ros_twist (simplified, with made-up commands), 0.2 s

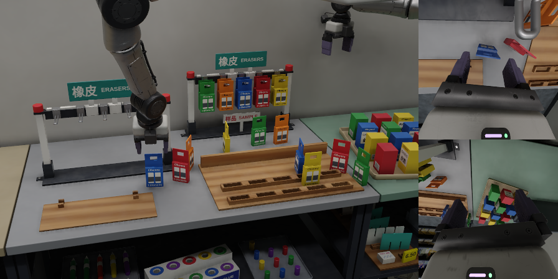R 431 -329 1155, 0 1 -100, 7 -100 -1, 94. L 302 458 990, 31 -14 -94, -40 -92 0, 66. Base. Camera -835 868 1583, 80 -42 -43, -46 -89 0

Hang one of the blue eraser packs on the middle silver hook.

right_twist: {linear: {x: 0.000, y: 0.000, z: 0.000}, angular: {x: 0.00, y: 0.00, z: 0.00}}
right_gripper: {position: 0.094}
left_twist: {linear: {x: -0.002, y: 0.002, z: -0.071}, angular: {x: 0.00, y: 0.00, z: 0.00}}
left_gripper: {position: 0.066}
cmd_vel: {linear: {x: 0.000, y: 0.000}, angular: {z: 0.00}}
